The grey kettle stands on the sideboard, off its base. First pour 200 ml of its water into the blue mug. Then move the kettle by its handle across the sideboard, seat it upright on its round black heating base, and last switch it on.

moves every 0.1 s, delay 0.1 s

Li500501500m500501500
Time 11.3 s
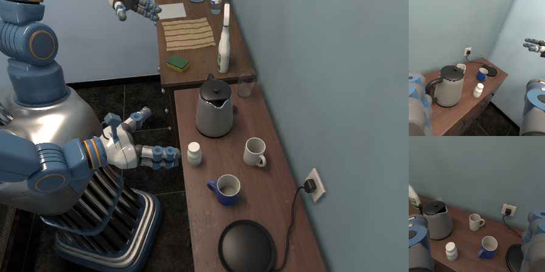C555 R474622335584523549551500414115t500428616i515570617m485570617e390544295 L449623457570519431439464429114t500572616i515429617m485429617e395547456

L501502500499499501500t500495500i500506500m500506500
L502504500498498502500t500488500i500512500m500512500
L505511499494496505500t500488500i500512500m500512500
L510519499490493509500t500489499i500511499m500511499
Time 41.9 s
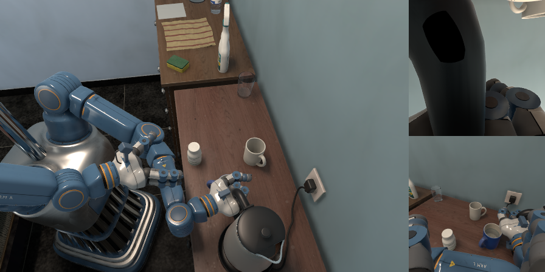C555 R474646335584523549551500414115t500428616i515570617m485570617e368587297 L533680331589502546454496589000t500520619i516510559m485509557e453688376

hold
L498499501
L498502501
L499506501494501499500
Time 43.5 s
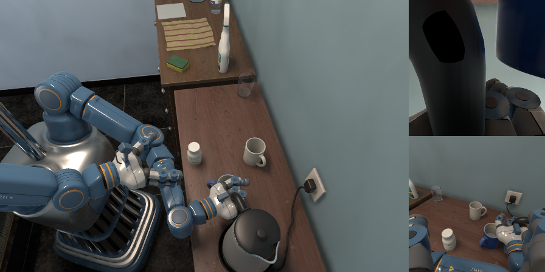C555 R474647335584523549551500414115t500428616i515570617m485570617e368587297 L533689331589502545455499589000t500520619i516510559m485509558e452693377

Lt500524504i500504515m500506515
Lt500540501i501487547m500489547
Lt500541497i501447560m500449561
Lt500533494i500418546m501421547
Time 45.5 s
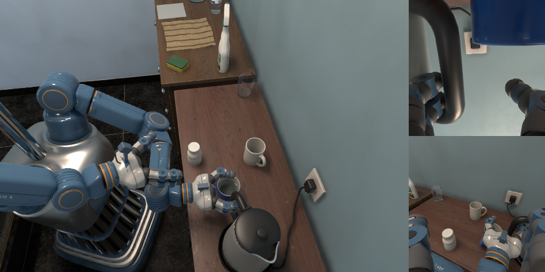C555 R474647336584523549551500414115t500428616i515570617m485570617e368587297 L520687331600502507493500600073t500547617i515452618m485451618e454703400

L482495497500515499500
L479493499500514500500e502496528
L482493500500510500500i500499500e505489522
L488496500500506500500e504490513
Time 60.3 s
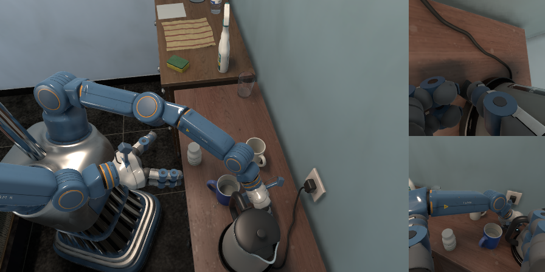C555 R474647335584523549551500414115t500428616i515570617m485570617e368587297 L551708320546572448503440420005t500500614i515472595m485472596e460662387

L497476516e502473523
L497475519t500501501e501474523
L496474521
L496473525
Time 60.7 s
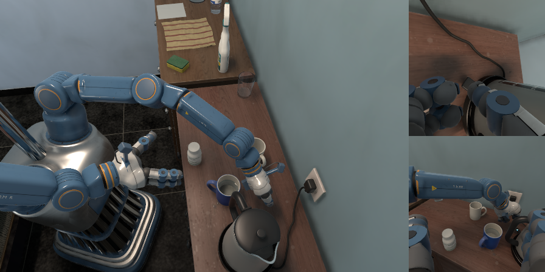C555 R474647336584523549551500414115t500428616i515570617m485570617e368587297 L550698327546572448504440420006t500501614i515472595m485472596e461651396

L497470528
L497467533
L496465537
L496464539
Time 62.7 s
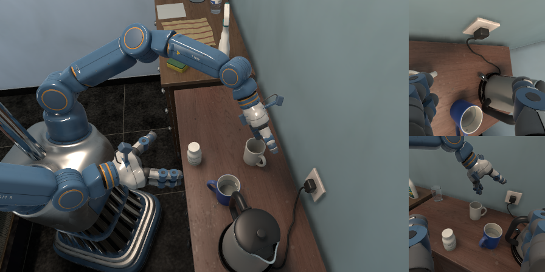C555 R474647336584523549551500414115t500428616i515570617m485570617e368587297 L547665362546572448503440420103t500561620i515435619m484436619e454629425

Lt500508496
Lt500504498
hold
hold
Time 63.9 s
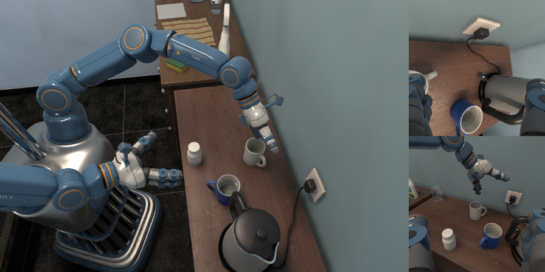C555 R474647336584523549551500414115t500428616i515570617m485570617e368587297 L547665362546572448503440420114t500572616i515429617m484430617e454629425

hold
hold
hold
hold
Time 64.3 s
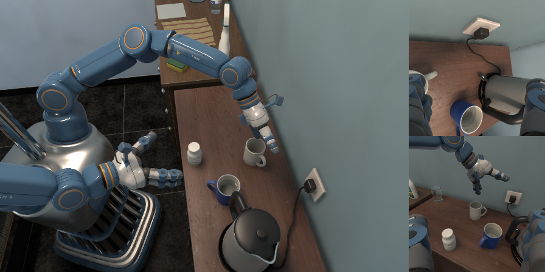C555 R474647336584523549551500414115t500428616i515570617m485570617e368587297 L547665362546572448503440420114t500572616i515429617m484430617e454629425

done
